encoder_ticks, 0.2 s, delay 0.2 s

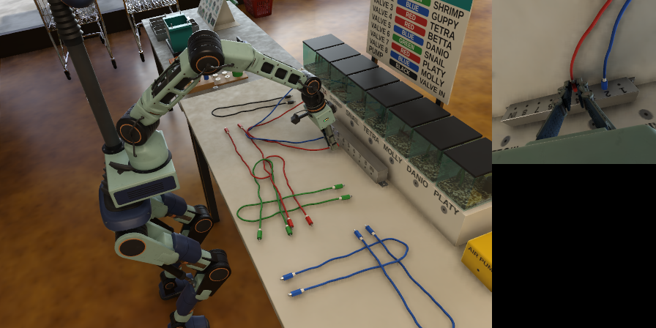R joints 35 44 32 90 -30 35 7, 656 -129 42, 33 0 -94, -1 100 0, 13. Torso joints 271. Base. Camera 72 -1158 929, 19 75 -63, 94 -33 -10
2448,2544,2408,3071,1710,2443,2126,13,271,0,0,2048

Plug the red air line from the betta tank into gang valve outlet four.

2444,2563,2408,3044,1709,2453,2115,0,271,0,0,2048
